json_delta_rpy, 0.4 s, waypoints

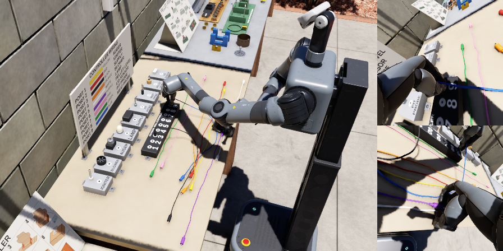R 368 -49 2, -13 1 -99, 91 -39 -12, 11, tips 18 27 108, 26 66 109, 6 44 74, -13 40 66. L 672 -128 62, 0 -6 -100, -53 84 -5, 0, tips 17 -35 124, 24 -50 124, 6 -55 125, -14 -43 56. Base. Camera 111 1420 1361, 21 -72 -66, -95 -31 3

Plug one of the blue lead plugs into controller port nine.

{"right": {"position": {"x": 1.0, "y": -0.8, "z": -2.5}, "rotation": {"roll": -0.1, "pitch": 0.6, "yaw": 0.0}, "grip": 0.04, "thumb": {"thumb_x": 0.0, "thumb_y": 5.0, "thumb_z": -1.0}, "index": {"index_x": 0.0, "index_y": -4.8, "index_z": 0.0}, "middle": {"middle_x": 0.0, "middle_y": 0.1, "middle_z": -0.2}, "ring": {"ring_x": -0.3, "ring_y": 0.7, "ring_z": -0.6}}, "left": {"position": {"x": -0.4, "y": 2.9, "z": -12.8}, "rotation": {"roll": 0.4, "pitch": 0.7, "yaw": 0.1}, "thumb": {"thumb_x": 3.3, "thumb_y": -27.5, "thumb_z": -11.7}, "index": {"index_x": -0.9, "index_y": 12.3, "index_z": -5.7}, "middle": {"middle_x": 0.0, "middle_y": 15.4, "middle_z": -8.0}, "ring": {"ring_x": 0.2, "ring_y": 0.8, "ring_z": 0.7}}}
